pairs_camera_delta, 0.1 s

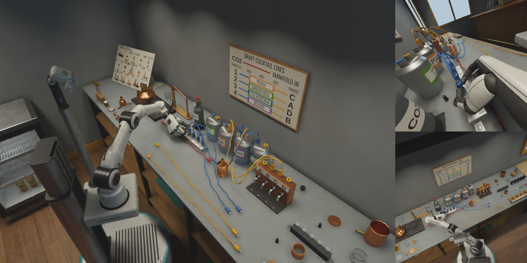R -55 1 1932, 83 45 33, 1 58 -81, 5, tips 26 48 155, 26 85 157, 9 64 89, -14 61 79, -31 60 72. Base. Camera 2029, -6 -79 -61

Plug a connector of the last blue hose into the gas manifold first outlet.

position x=+2 y=-3 z=-3 rotation rx=-0.3 ry=+0.1 rz=+0.0 grip=+3 thumb thumb_x=+0 thumb_y=-3 thumb_z=+0 index index_x=+0 index_y=+2 index_z=+0 middle middle_x=+0 middle_y=+0 middle_z=+0 ring ring_x=+0 ring_y=+0 ring_z=+0 little little_x=+0 little_y=+1 little_z=+0 | base forward=+0 left=+0 turn_left=+0.0
